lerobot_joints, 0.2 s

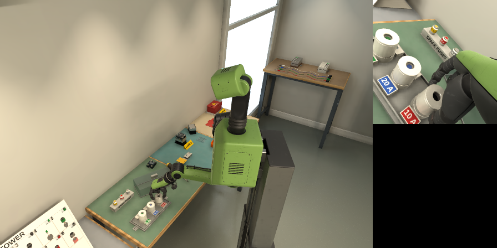R joints -16 4 116 -63 7, 396 -182 58, 0 0 -100, 100 -8 0, 24, tips 3 20 125, 25 74 126, 7 44 70, -10 41 63. Torso joints 874. Base. Camera 173 890 1219, 6 -84 -53, -100 -8 2
{"j1.pos": -15.7, "j2.pos": 4.5, "j3.pos": 115.8, "j4.pos": -63.4, "j5.pos": 7.2, "grip.pos": 25, "thumb_x.pos": 3.3, "thumb_y.pos": 20.1, "thumb_z.pos": 124.8, "index_x.pos": 25.2, "index_y.pos": 74.0, "index_z.pos": 125.7, "middle_x.pos": 6.6, "middle_y.pos": 44.5, "middle_z.pos": 69.7, "ring_x.pos": -10.0, "ring_y.pos": 41.5, "ring_z.pos": 62.9, "t1.pos": 874.0, "forward.pos": 0.0, "left.pos": 0.0, "turn_left.pos": 0.0}

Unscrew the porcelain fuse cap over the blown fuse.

{"j1.pos": -15.7, "j2.pos": 4.5, "j3.pos": 115.8, "j4.pos": -63.4, "j5.pos": 7.2, "grip.pos": 27, "thumb_x.pos": 16.3, "thumb_y.pos": 20.1, "thumb_z.pos": 123.8, "index_x.pos": 14.2, "index_y.pos": 73.0, "index_z.pos": 124.7, "middle_x.pos": 6.6, "middle_y.pos": 44.6, "middle_z.pos": 69.0, "ring_x.pos": -10.0, "ring_y.pos": 41.5, "ring_z.pos": 63.0, "t1.pos": 874.0, "forward.pos": 0.0, "left.pos": 0.0, "turn_left.pos": 0.0}
